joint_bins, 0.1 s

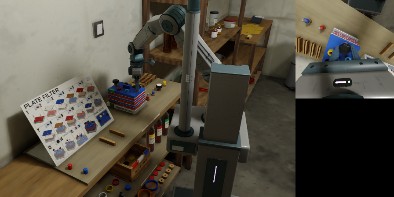R joints -100 34 -41 106 27 51 122, 238 452 160, 0 -1 -100, -97 -24 0, 35. Torso joints 529. Base. Camera -1087 78 833, 85 20 -48, 23 -97 0

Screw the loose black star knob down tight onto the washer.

133 126 135 128 124 127 108 107 128 128 128 128
